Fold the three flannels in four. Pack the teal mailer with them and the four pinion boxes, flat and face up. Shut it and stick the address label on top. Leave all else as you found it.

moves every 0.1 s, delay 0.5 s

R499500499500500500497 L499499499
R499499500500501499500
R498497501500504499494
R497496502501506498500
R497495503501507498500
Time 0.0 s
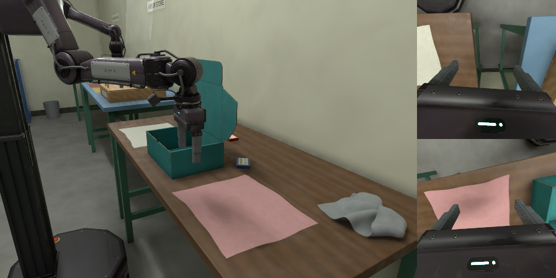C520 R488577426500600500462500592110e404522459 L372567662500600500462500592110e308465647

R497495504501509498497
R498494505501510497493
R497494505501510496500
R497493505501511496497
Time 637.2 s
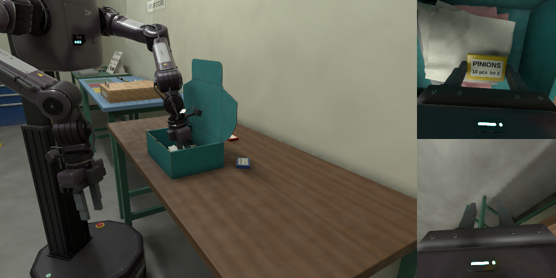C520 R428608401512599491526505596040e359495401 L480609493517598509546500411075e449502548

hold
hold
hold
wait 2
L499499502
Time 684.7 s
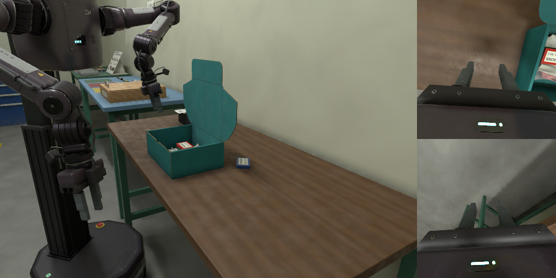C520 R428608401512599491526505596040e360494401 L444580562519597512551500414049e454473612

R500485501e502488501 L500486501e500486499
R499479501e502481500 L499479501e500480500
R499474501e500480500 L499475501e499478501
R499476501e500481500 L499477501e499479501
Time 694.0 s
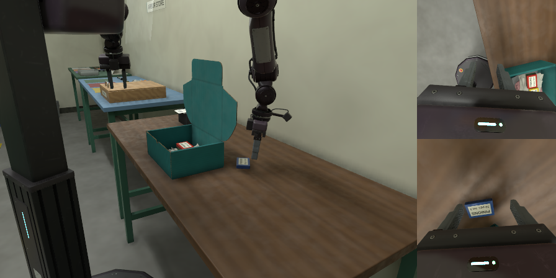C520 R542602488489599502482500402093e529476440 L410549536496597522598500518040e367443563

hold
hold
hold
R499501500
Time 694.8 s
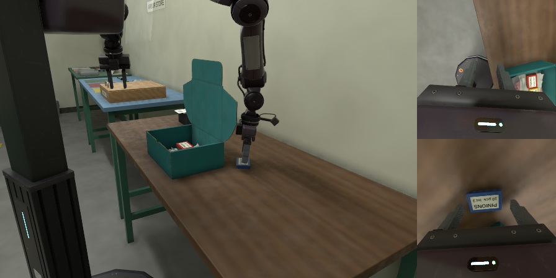C520 R535608493490599501489500401093e526481445 L410549536496597522598500518040e367443563

R499508500
R499507500501500500496
R499505499
R499502499
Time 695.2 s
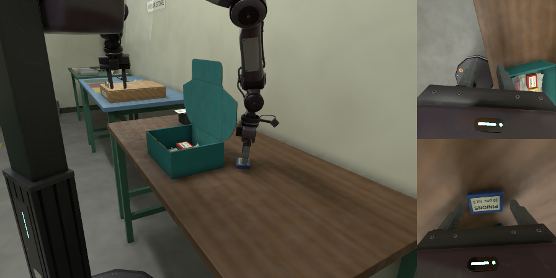C520 R535610494490599501489500401093e525482446 L410549536496597522598500518040e367443563

R499500499
hold
R499499499500500500495
hold
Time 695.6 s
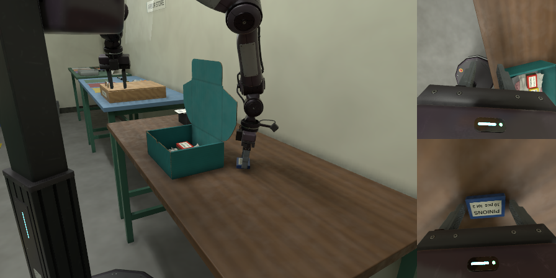C520 R534614494489599501489500401089e523486448 L410549536496597522598500518040e367443563

R499499499500500500495
hold
R499499499500500500495
hold
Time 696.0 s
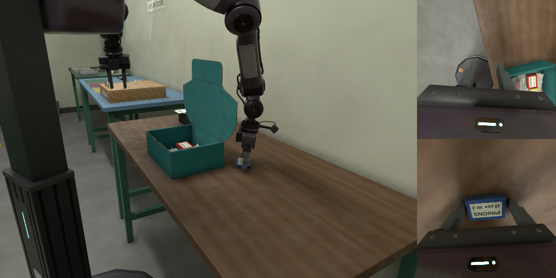C520 R535615494489599502489500401089e522486448 L410549536496597522598500518040e367443563

R499499499500500499495
hold
hold
hold
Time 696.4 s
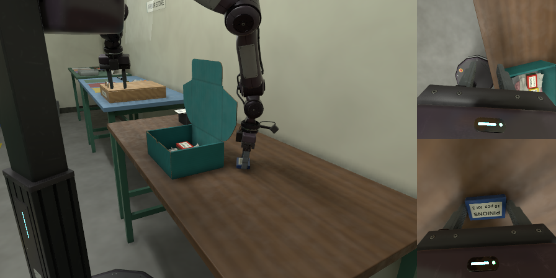C520 R535615494489599502489500401079e522486448 L410549536496597522598500518040e367443563

R503492497
R507484495
R511478493
R512476490
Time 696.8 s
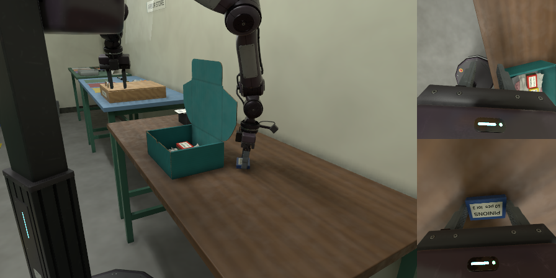C520 R535615494490599502489500401075e523486448 L410549536496597522598500518040e367443563

R514476485500502500500e511481488
R515478479500506500500
R517479473499510500500
R519479470499513500500
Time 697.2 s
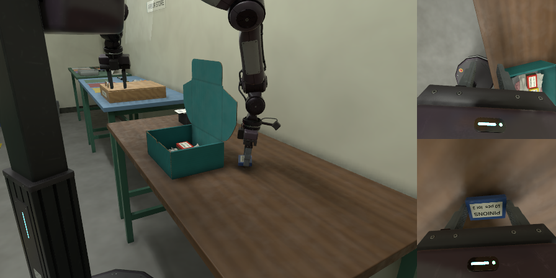C520 R537610493490599502489500401075e524484446 L410549536496597522598500518040e367443563

R518481471500515499500
R516483473500515499500
R511485476500514499500
R507486478499514499500
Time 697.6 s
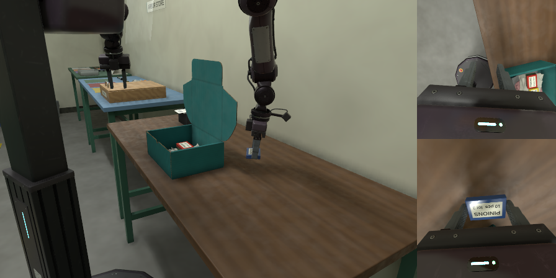C520 R544601485490600502482500402075e530475438 L410549536496597522598500518040e367443563

R502488477499514499500
R498488476500514500500
R495489475500514500500
R493490475499515499500
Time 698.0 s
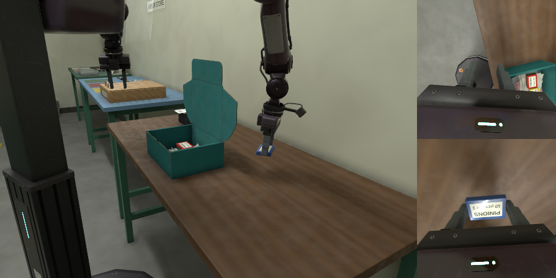C520 R552593472492600504461500408075e533469424 L410549536496597522598500518040e367443563

R490491476499515499500
R487491478499515499500
R485492481499515499500
R483493485500516500500
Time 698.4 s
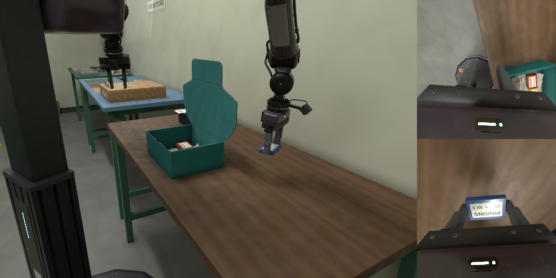C520 R553588463494600504444500417075e533466412 L410549536496597522598500518040e367443563

R481493488501516500500
R478494490501516500500
R474494491501516501500
R470494492502516501500
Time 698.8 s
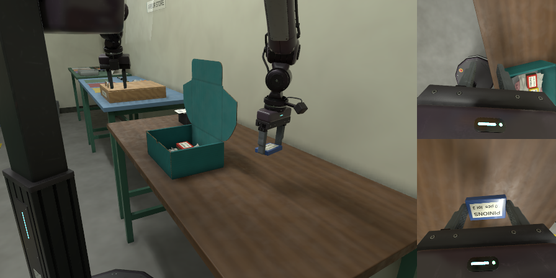C520 R548584452496600504424500435075e530463400 L410549536496597522598500518040e367443563

R468494493502517501500
R467494494502517501500
R467495496502517500500
R467496497502517500500
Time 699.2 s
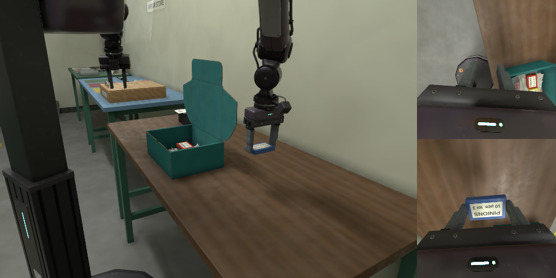C520 R539582447498600506410501456075e527461391 L410549536496597522598500518040e367443563

R469496499502517501500
R472496501502517501500
R476497504502516500500
R479498507502516500500
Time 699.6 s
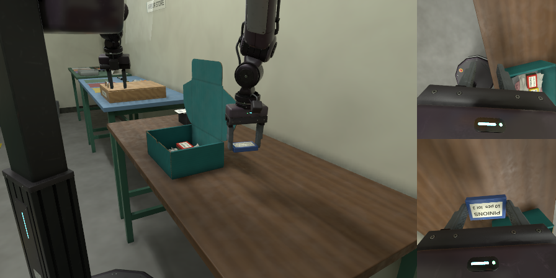C520 R526579444499600510402501481075e523459383 L410549536496597522598500518040e367443563

R482499509502516500500
R484499511502515500500
R485499514502515499500
R485499516502515499500
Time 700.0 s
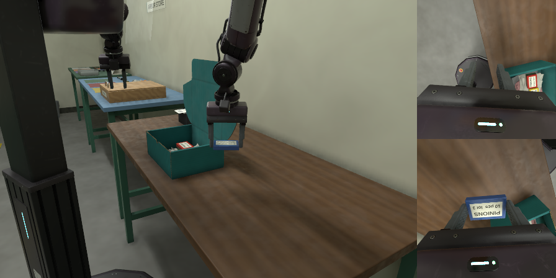C520 R513578445501599513400500507075e522458380 L410549536496597522598500518040e367443563

R484499517502515499500e511509524
R484499518502514499500e512509528
R484498520502514499500
R482499520501514499500
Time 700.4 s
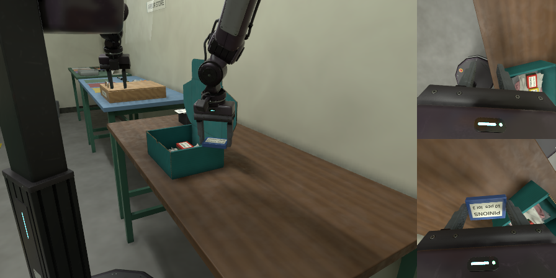C520 R506578449505599515405500531075e523459383 L410549536496597522598500518040e367443563

R483499522501514499500
R484499523502514499500
R484499523502513499500
R484500524501512499500
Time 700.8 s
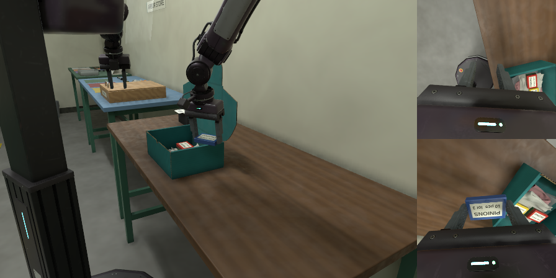C520 R500578457510598516415500552075e528463393 L410549536496597522598500518040e367443563

R485504528501512499500
R486508533501512499500
R487511535501511499500e482539528
R488514534500511499500e474553509
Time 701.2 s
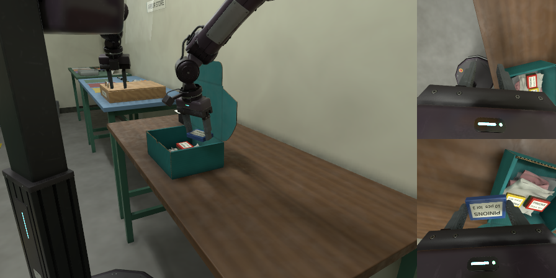C520 R493578468515598516428500569075e532470408 L410549536496597522598500518040e367443563

R492517528500509500500e473546504
R496519525501507499500e477533506
R500521521501504499500e483523504
R503522515e488515499
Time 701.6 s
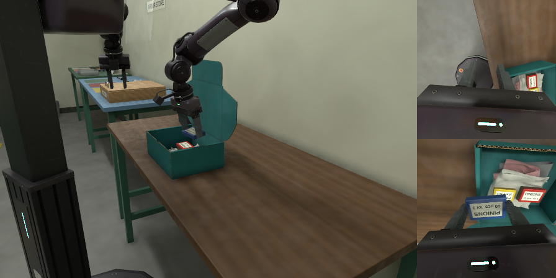C520 R487580482519597514441500581075e530480428 L410549536496597522598500518040e367443563

R506521510e492510496
R507518507e495506498
R505512504
hold
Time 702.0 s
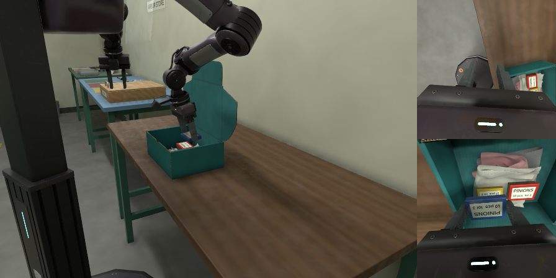C520 R484589494521597511452501588075e519499432 L409549536496597522598500518040e367443563

hold
hold
hold
R503504500
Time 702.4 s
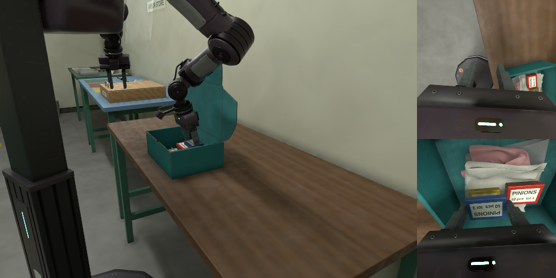C520 R487598499521597511452501588075e515505431 L410550536496597522598500518040e367443563

R506509500500501501500
R507511500
R506511500500501501500
R504508500
R501505499
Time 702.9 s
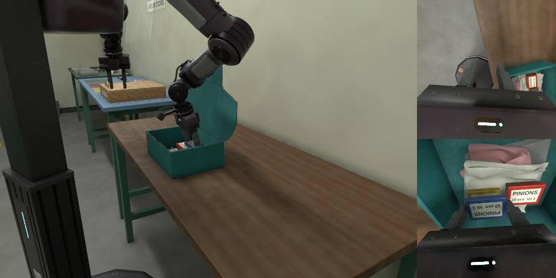C520 R487598499521597511452500588075e515505431 L409549536496597522598500518040e367443563

R500504499
R499503499
R499502499
R500501499
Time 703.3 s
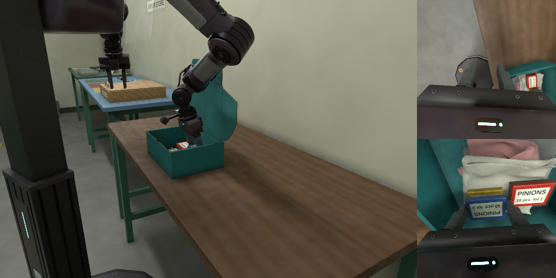C520 R490603500520597511453500588075e515505431 L410549536496597522598500518040e367443563

hold
R500500499500500500510
R500500499500500500509
hold
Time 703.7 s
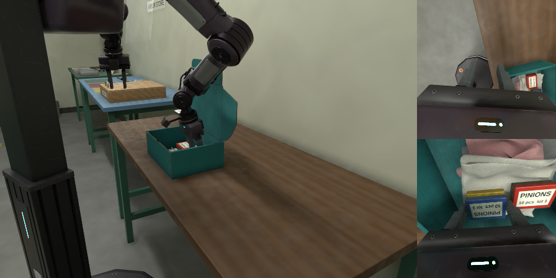C520 R490606500520597511453500588075e514505431 L409549536496597522598500518040e367443563

hold
hold
hold
hold
hold
